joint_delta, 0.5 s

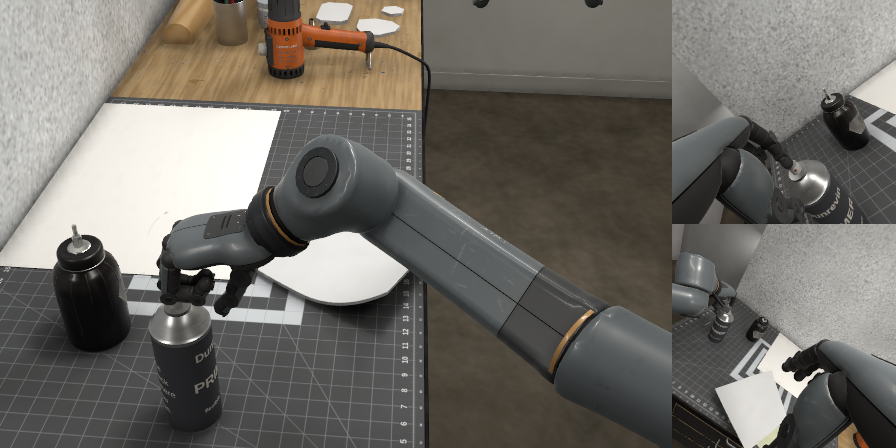R joints -31 128 72 78 -70 91 -161, 475 -282 1297, 0 0 -100, 100 0 0, 96, tips 17 -13 122, 29 106 124, 6 107 125, -18 107 121. L joints 98 19 -80 47 61 -58 60, 807 -33 1059, 23 -3 -97, -97 -1 -23, 19, tips 17 -23 124, 26 -73 125, 6 -44 75, -13 -40 67. Torso joints 568. Camera 621 533 1587, 7 -80 -60, -100 -9 0

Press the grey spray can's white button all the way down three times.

R500502500498501501499500 L520473514444532482452497t500500500i500503500m500500500r500500500
